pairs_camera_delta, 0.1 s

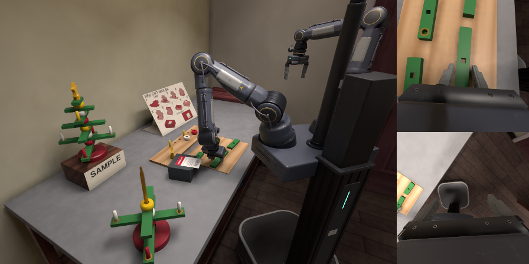R 574 -331 1253, 1 89 45, 96 -14 24, 110. L 104 137 1108, 29 50 81, 87 21 -45, 39. Base. Camera 656, -1 -89 -45

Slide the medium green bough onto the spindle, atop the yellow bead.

R: position x=+0 y=+0 z=+0 | L: position x=+0 y=+5 z=+2 rotation rx=+0.0 ry=-0.1 rz=+0.1 | base forward=+0 left=+0 turn_left=+0.0
